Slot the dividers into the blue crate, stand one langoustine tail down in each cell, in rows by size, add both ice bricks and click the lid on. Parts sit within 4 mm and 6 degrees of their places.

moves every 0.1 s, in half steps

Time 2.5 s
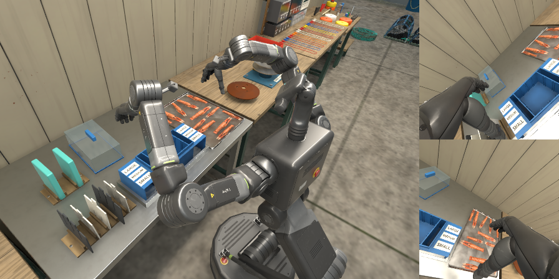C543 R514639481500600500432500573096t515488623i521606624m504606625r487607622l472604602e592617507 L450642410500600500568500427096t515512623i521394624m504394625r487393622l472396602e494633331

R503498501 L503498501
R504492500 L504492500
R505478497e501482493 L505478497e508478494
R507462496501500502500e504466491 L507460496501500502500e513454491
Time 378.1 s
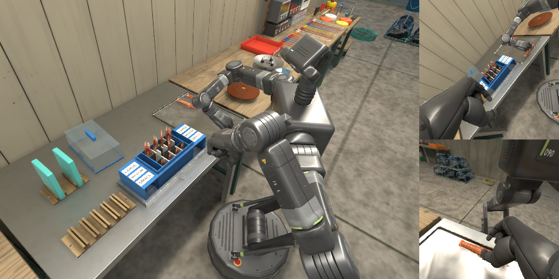C543 R539711502526589537582500443011t515528624i515565625m507544574r490541566l478539559e547660557 L521631367500600500557500418009t515470624i516435626m506457574r490460566l479460559e572631301

hold
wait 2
R499500503
R499504503
R497520504
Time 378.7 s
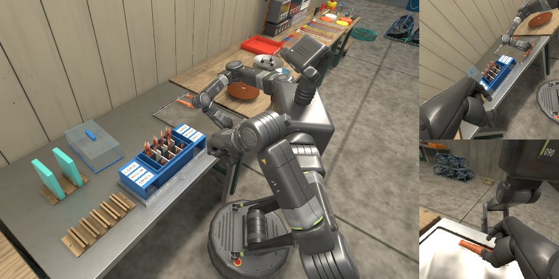C543 R539712502526589537582500443011t515528624i515565625m507544574r490541566l478539559e547660557 L521631367500600500557500418009t515470624i516435626m506457574r490460566l479460559e572631301

R495538503500502500500e497510495
R491542505
R488534508
R484518513
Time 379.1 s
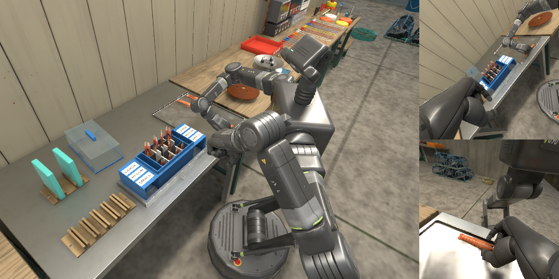C543 R537719503527589537581500442011t515528624i515565625m507544574r490541566l478539559e547662556 L521631367500600500557500418009t515470624i516435626m506457574r490460566l479460559e572631301

R482502514
R486482503
R488468486501502502500
R473464464501508502500
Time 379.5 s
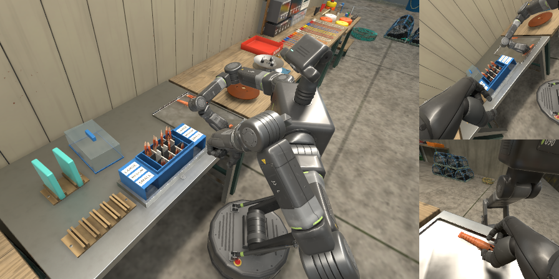C543 R534717503526589537581500442011t515528624i515565625m507544574r490541566l478539559e545662555 L521631367500600500557500418009t515470624i516435626m506457574r490460566l479460559e572631301

R458472448500514500500
R453484448500516500500
R461490459500516500500
R477496478
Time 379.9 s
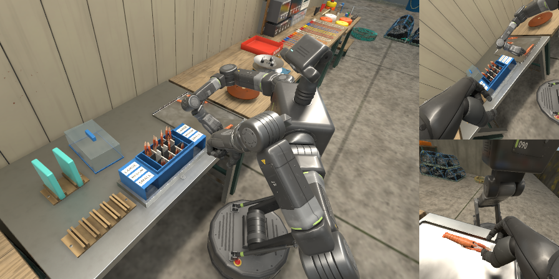C543 R526713493530589534575500434011t515528624i515565625m507544574r490541566l478539559e538662549 L521631367500600500557500418009t515470624i516435626m506457574r490460566l479460559e572631301

hold
hold
hold
hold
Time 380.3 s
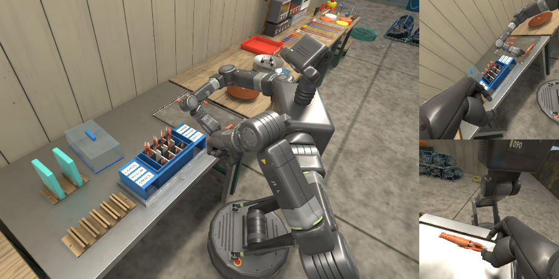C543 R525713492530589534574500433011t515528624i515565625m507544574r490541566l478539559e537662548 L521631367500600500557500418009t515470624i516435626m506457574r490460566l479460559e572631301

hold
hold
R499500503
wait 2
R500500500
hold
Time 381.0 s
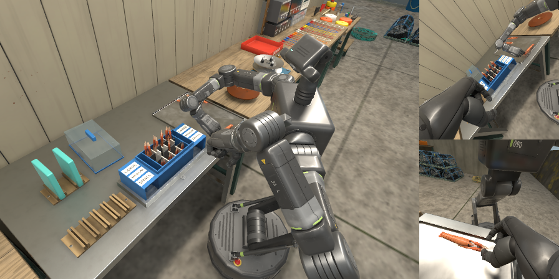C543 R525713492530589534574500433011t515528624i515565625m507544574r490541566l478539559e537662548 L521631367500600500557500418009t515470624i516435626m506457574r490460566l479460559e572631301

hold
R503516501500494500500e495502496
R506536499499490498500e492508488
R506546499499492498500e496518488
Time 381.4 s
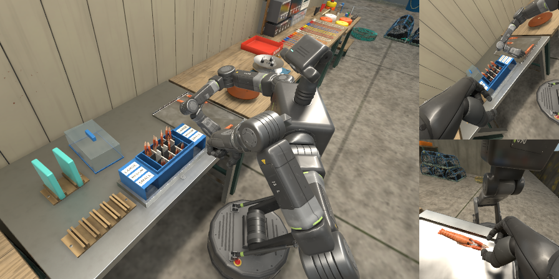C543 R526718491530589535577500436011t515528624i515565625m507544574r490541566l478539559e537663547 L521631367500600500557500418009t515470624i516435626m506457574r490460566l479460559e572631301

R503544501
R501530502
hold
hold
hold
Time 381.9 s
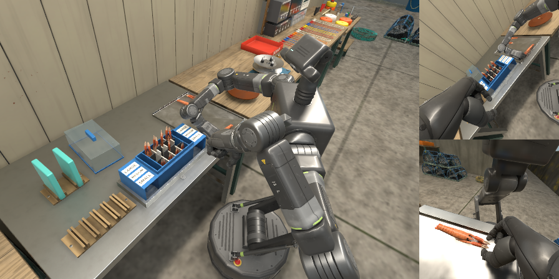C543 R526723491529589535577500436011t516528624i515565625m507544574r490541566l478539559e537666546 L521631367500600500557500418009t515470624i516435626m506457574r490460566l479460559e572631301

Rt500504500i500496500
hold
Rt499504500i500496500
Rt499504500i500496500
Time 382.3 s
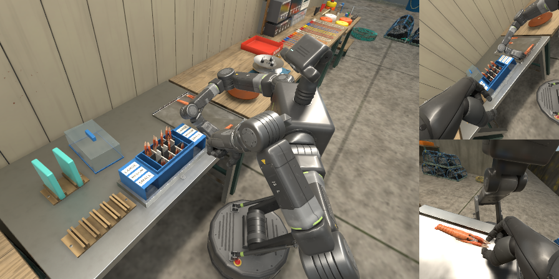C543 R526723491529589535577500436006t515531624i515561625m507544574r490541566l478539559e537666546 L521631367500600500557500418009t515470624i516435626m506457574r490460566l479460559e572631301

Ri500496500
Rt500499500i500499500
Rt500504499i501496499m500500499r500500499
Rt500507498i501493498m500500497r500500497l501500497
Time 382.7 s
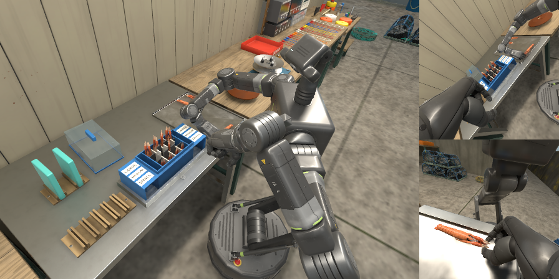C543 R526723491529589535577500436005t515532624i516560626m507544574r490541566l478539559e537666546 L521631367500600500557500418009t515470624i516435626m506457574r490460566l479460559e572631301

R502494504497500504500t500505499i501496499
R505482509489500510500m500500497r500500497
R509466513481500516500m500500497r500500497l500501498
R514454518474500520500i500496499m500500497
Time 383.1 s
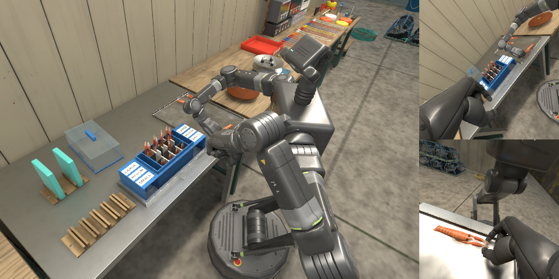C543 R527718492522594527577500436004t515532624i516560626m507544570r490540562l479540556e540664550 L521631367500600500557500418009t515470624i516435626m506457574r490460566l479460559e572631301

R514446520470500524500r500501498
R514446520468500525500
R514448520468500525500
R514450520468500525500
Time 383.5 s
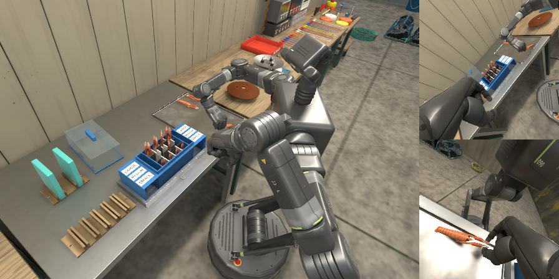C543 R529708495504600505577500436004t515532624i516560626m507544569r490541560l479540555e553658561 L521631367500600500557500418009t515470624i516435626m506457574r490460566l479460559e572631301

R514452518468500525500
R514454518468500525500
R514458518468500525500
R513462516470500524500
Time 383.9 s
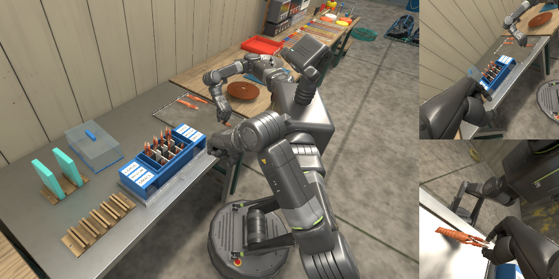C543 R531699498485597482577500436004t515532624i516560626m507544569r490541560l479540555e570653570 L521631367500600500557500418009t515470624i516435626m506457574r490460566l479460559e572631301

R512464514470500524500
R510466515468500525500
R510466515468498525500
R509466513468498525500
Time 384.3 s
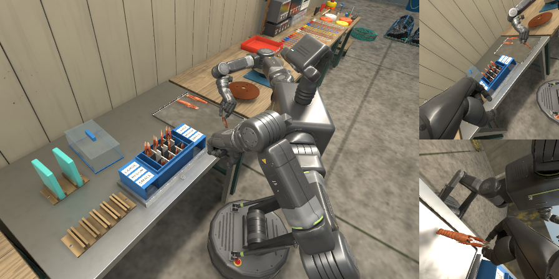C543 R533691500469587462577500437004t515532624i516560626m507544569r490541560l479540555e587647574 L522631367500600500557500418009t515470624i516435626m506457574r490460566l479460559e572631301

R508464512468500525500
R508460512468500525500
R501448502470502524500
R488434481472506523500
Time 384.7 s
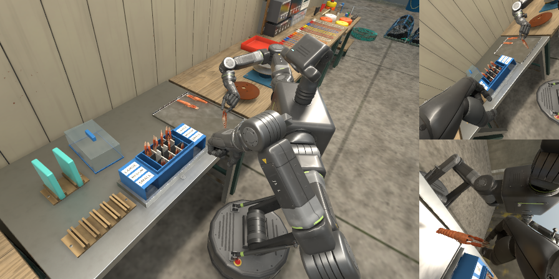C543 R533681500454570445577500436004t515532624i516559626m507544569r490541560l479540555e601640574 L522631367500600500557500418009t515470624i516435626m506457574r490460566l479460559e572631301

R474426457477512521500
R460426435485522514500
R450430420489530510500
R444434416493532508500t501505499
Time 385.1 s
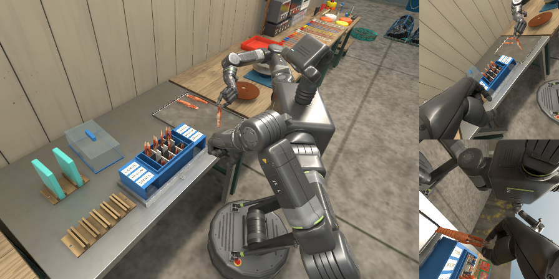C543 R525666487439559447565500424004t515532624i516559626m507544569r490541560l479540555e599641574 L522631367500600500557500418009t515470624i516435626m506457574r490460566l479460559e572631301

R437440420493534508500t502506498i501494498m500500499l500500499
R424446426493534508500t501507498m500500498r500500499e398520494
R413452430495534507500t501508498i501493498r499501498l500500498e383510486
R406456435496532506500m500500498
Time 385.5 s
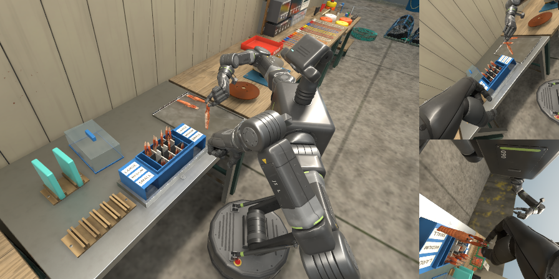C543 R509656473425554461546500411004t516533624i516559625m507544567r490542559l478540554e579645573 L522631367500600500557500418009t515470624i516435626m506457574r490460566l479460559e572631301

R404458435496534506500m500500498r500501498l500501498
R405460436497534508500t500507498
R406458438497534508500i501492498r500500499
R407458440497532508500
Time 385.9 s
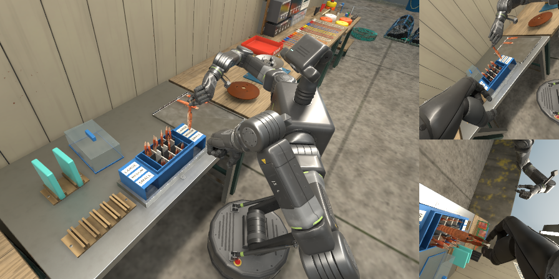C543 R490647460416550478525500403003t516533624i516559626m507544565r490542558l478541552e554642564 L521631367500600500557500418009t515470624i516435626m506457574r490460566l479460559e572631301

R416464446497526508500
R434474459498516505500
R459484476
R480492492499504503500t500506499i501494498
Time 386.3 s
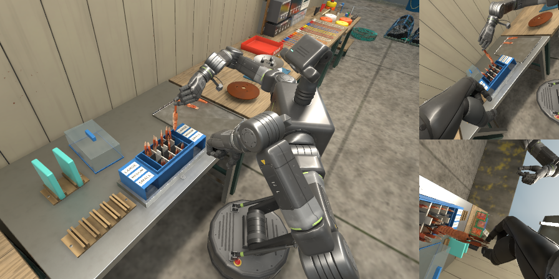C543 R478642452413548486516500401003t516533624i516559626m507544565r490542558l478541552e540639553 L521631367500600500557500418009t515470624i516435626m506457574r490460566l479460559e572631301

Rt500504499i501496498r500500501l501500501
Rm500500501l501499502
Rt500505499m500500502r500499502
R501502502
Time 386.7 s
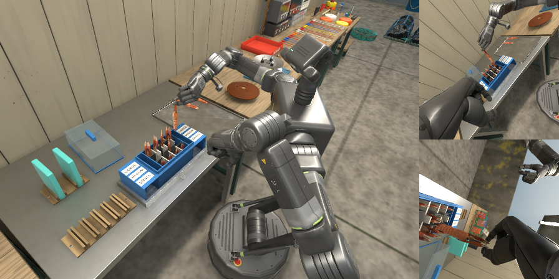C543 R478642453413547487515500401004t516533625i516559625m507544567r490542559l479540554e539639553 L521631367500600500557500418009t515470624i516435626m506457574r490460566l479460559e572631301

R499522503499500498500e505506504
R498544505498500496500
R498566505
R500576504498500496500
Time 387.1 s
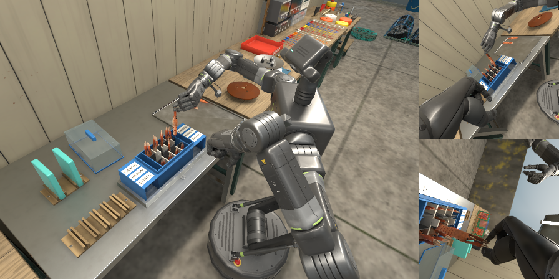C543 R478652453413548486515499401004t516533625i516560625m507544567r490541560l479540554e540643554 L521631367500600500557500418009t515470624i516435626m506457574r490460566l479460559e572631301

R501584502
R501584502
R501584502
R501584502
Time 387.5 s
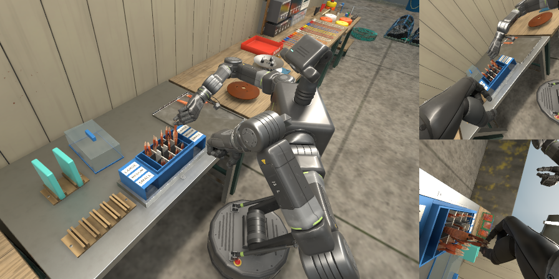C543 R478670453414549486515498401004t516533625i516560625m507544567r490541560l479540554e542653555 L521631367500600500557500418009t515470624i516435626m506457574r490460566l479460559e572631301

R501584502
R499578503
R501564502
R501548502
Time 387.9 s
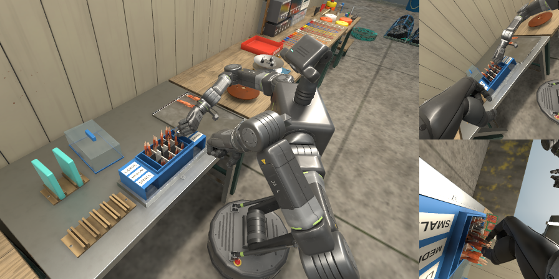C543 R478685453414549486515498401004t516533625i516560625m507544567r490541560l479540554e545663554 L521631367500600500557500418009t515470624i516435626m506457574r490460566l479460559e572631301

R501526502
hold
hold
hold
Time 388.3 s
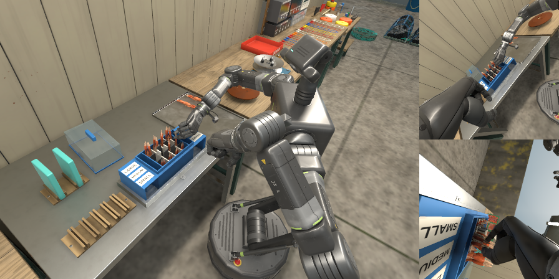C543 R478687453414549486515498401004t516533625i516560625m507544567r490541560l479540554e546665554 L521631367500600500557500418009t515470624i516435626m506457574r490460566l479460559e572631301

hold
hold
R499498503
hold
R499498503
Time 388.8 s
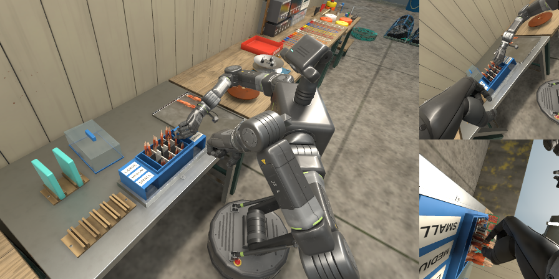C543 R478687453414549486515498401004t516533625i516560625m507544567r490541560l479540554e546665554 L521631367500600500557500418009t515470624i516435626m506457574r490460566l479460559e572631301

hold
hold
R501500502
R500502500500498500500
R500504500
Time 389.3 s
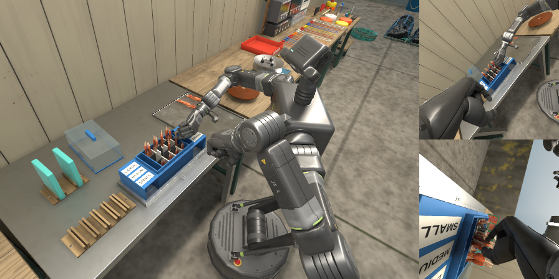C543 R478687453414549485516498401004t516533625i516560625m507544567r490541560l479540554e546665554 L521631367500600500557500418009t515470624i516435626m506457574r490460566l479460559e572631301

hold
R501502502
hold
hold
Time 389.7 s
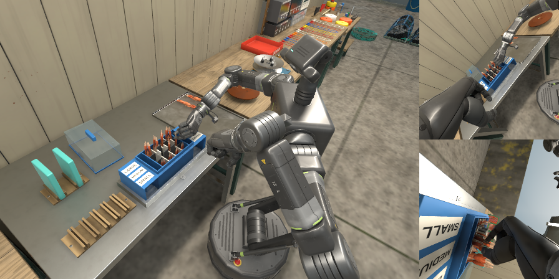C543 R478688453414549485516498401004t516533625i516560625m507544567r490541560l479540554e546665554 L521631367500600500557500418009t515470624i516435626m506457574r490460566l479460559e572631301

hold
R499500503
R499502503
hold
R501500502
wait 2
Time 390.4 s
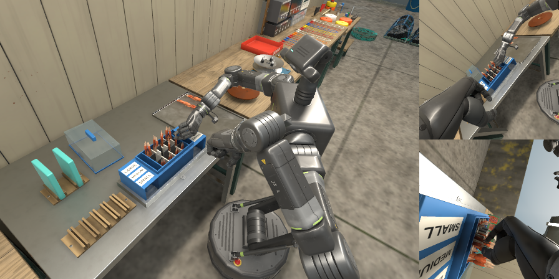C543 R478688453414549485516498401004t516533625i516560625m507544567r490541560l479540554e546665554 L521631367500600500557500418009t515470624i516435626m506457574r490460566l479460559e572631301

hold
hold
R499500503
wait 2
R501500502
Rt500497500i500499500l501500500
Rt501496500i500499500
Rt501496500i500499500
Rt501495500
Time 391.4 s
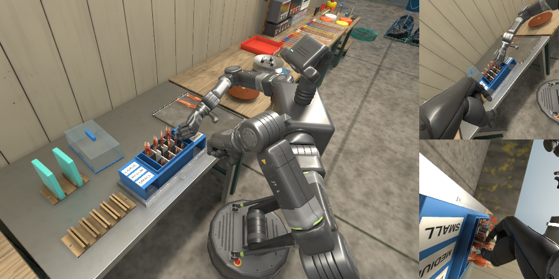C543 R478688453414549485516498401008t516529625i516559625m507544567r490541560l479540554e546666554 L521631367500600500557500418009t515470624i516435626m506457574r490460566l479460559e572631301

Rt500495500i500501500
Rt499495500
Rt498495500
Rt498495500
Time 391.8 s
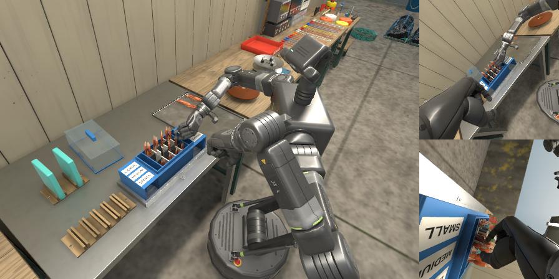C543 R478688453414549485516498401014t515523625i516560625m507544567r490541560l479540554e546666554 L521631367500600500557500418009t515470624i516435626m506457574r490460566l479460559e572631301

Rt499497500
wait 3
R500498500
R499498498t500501500
R501498497
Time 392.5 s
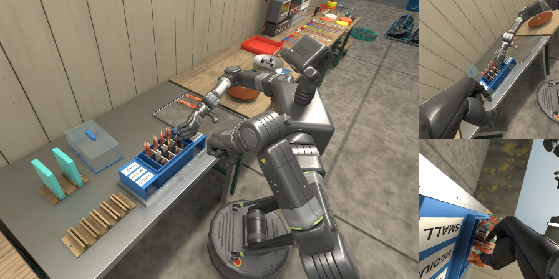C543 R478688452414549485516498401016t514521625i516560625m507544567r490541560l479540554e546666554 L521631367500600500557500418009t515470624i516435626m506457574r490460566l479460559e572631301

hold
R501500497
R501498497
R501498497
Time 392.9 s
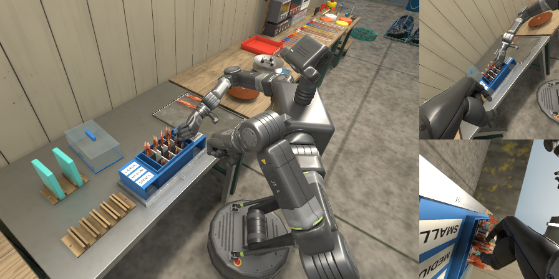C543 R478688452414549485516498401016t514521625i516560625m507544567r490541560l479540554e545666553 L521631367500600500557500418009t515470624i516435626m506457574r490460566l479460559e572631301

hold
R500494500
R504478503502500499500
R509458504504500494500
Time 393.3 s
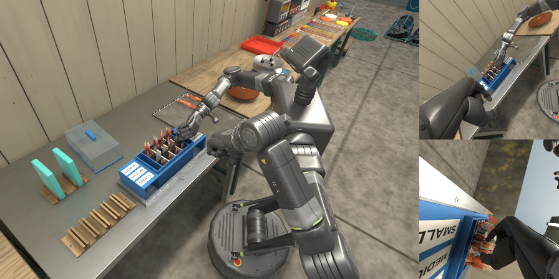C543 R478687451414549485516499401016t514521625i516560625m507544567r490541560l479540554e544665553 L521631367500600500557500418009t515470624i516435626m506457574r490460566l479460559e572631301

R515450508504500482500
R519452511506500472500
R522456511506500468500
R522458511505500466500
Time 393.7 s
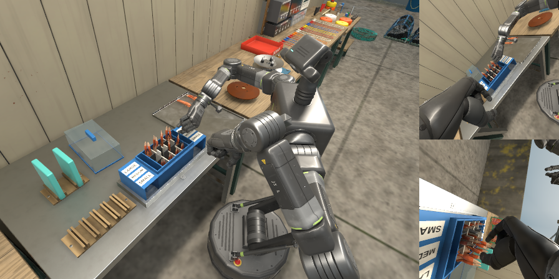C543 R482678453423563488516500401016t514521625i516560625m507544567r490541560l479540554e542653554 L521631367500600500557500418009t515470624i516435626m506457574r490460566l479460559e572631301

R518464509506500472500e490450498
R515472508503500480500e494462496
R509484504502500490500
R505494504
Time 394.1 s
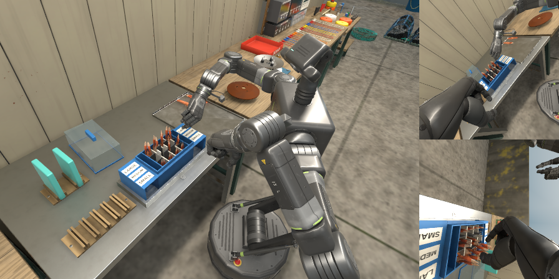C543 R486672454433574490516500401016t514521625i516560625m507544567r490541560l479540554e540646554 L521631367500600500557500418009t515470624i516435626m506457574r490460566l479460559e572631301

hold
hold
hold
R498522501498500505500t501506500i499506500m499499506r500499505l500499504
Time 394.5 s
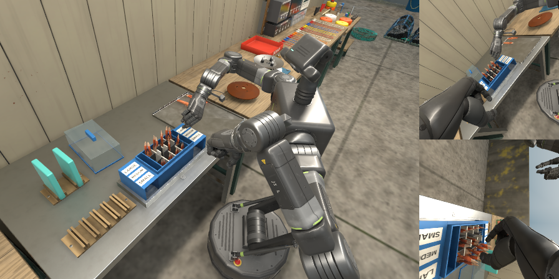C543 R486672454433574489516500401016t514522625i516560625m507544567r490541560l479540554e540646554 L521631367500600500557500418009t515470624i516435626m506457574r490460566l479460559e572631301

R498544501498500510500
R499556503497500513500
R495550503497500513500m500500502r500500502l500500502
R489544501r500500502l500500502
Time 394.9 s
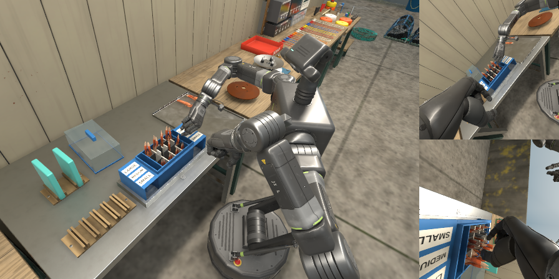C543 R485683454428568489516500401012t515527625i515566625m506543574r490540565l479539559e542652555 L521631367500600500557500418009t515470624i516435626m506457574r490460566l479460559e572631301

R484534499499502503500
R481528498
R484524499
R489514501
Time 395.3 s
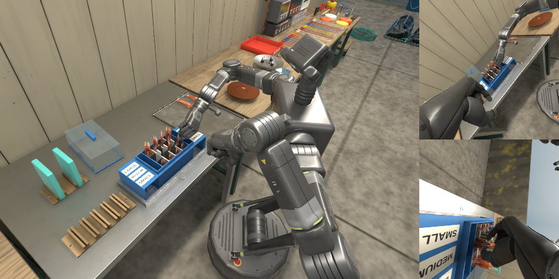C543 R481689454427568489515500401012t515527625i515566625m506543574r490540566l479539560e542656554 L521631367500600500557500418009t515470624i516435626m506457574r490460566l479460559e572631301

hold
hold
hold
Rt500506500i500496500
hold
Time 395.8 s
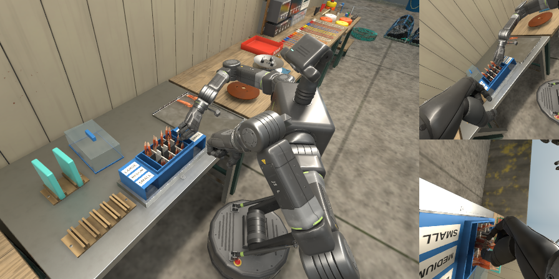C543 R481689454427568489515500401009t515530625i515564625m506543574r490540566l479539560e542657553 L521631367500600500557500418009t515470624i516435626m506457574r490460566l479460559e572631301

Ri500495500
Rt499506500i500495500
Rt500501500i500499500
Rt500503499i500497499m500500499r500500499l500500499
R496500502499500498500m500500498r500500497l500500498
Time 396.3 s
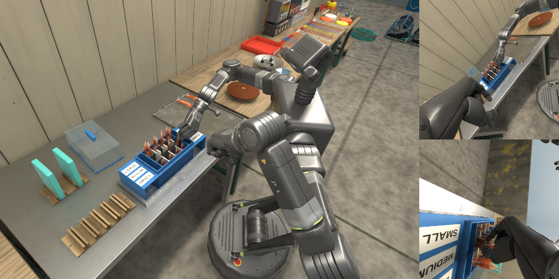C543 R481689454427568489515500401005t515533625i515562626m506543574r490540566l478539560e542657553 L521631367500600500557500418009t515470624i516435626m506457574r490460566l479460559e572631301

R487498500500498491500t501506499i501495499
R482496500501498488500m500500498l501500498
R480496501500500487500
R485498501499500489500
